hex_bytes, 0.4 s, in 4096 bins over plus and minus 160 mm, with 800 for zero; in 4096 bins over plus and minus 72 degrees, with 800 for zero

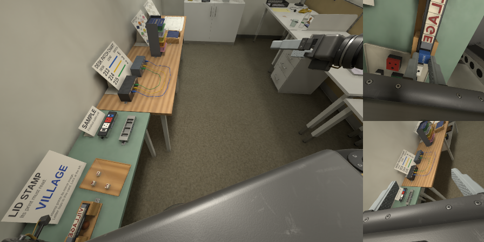R 314 205 419, -46 36 81, 87 37 33, 110. L -457 719 -68, 0 100 0, 100 0 -8, 21. Camera 844, 0 80 60, 100 0 0

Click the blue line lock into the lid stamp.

80080080080080080000082E80883E800800800E14
